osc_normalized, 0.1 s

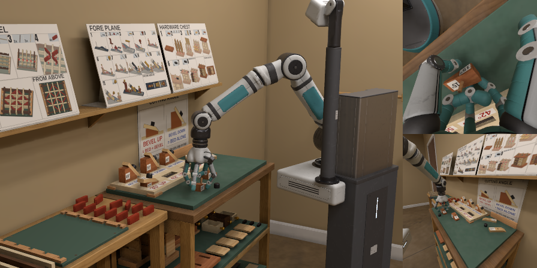R 321 492 862, -1 7 -100, 93 38 2, 43, tips 0 -39 146, 109 -35 131, 14 20 147, -15 20 147, 20 6 93. Base. Camera -1106 1687 1473, 74 -63 -22, -65 -76 0

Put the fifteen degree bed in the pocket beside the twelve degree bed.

[0.000, 0.000, 0.000, 0.000, 0.000, 0.000, 0.54, 0.000, 0.041, 0.003, 0.000, 0.000, 0.000, 0.000, 0.000, 0.000, 0.000, 0.000, 0.000, 0.000, 0.000, 0.000, 0.000, 0.000, 0.000]
